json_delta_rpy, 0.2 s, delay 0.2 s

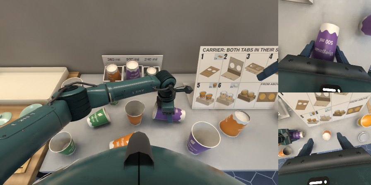R 403 -415 292, 29 1 -96, 0 -100 -1, 79. L 435 -145 34, -4 -25 -97, -99 13 1, 66. Base. Head 0 49. Camera 108 0 554, 66 0 -75, 0 -100 0

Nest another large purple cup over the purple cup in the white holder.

{"right": {"position": {"x": 4.3, "y": 18.1, "z": 3.8}, "rotation": {"roll": 6.2, "pitch": -0.7, "yaw": 4.6}, "grip": 0.68}, "left": {"position": {"x": -0.8, "y": 2.9, "z": 21.7}, "rotation": {"roll": -1.0, "pitch": 1.5, "yaw": 1.0}, "grip": 0.55}}
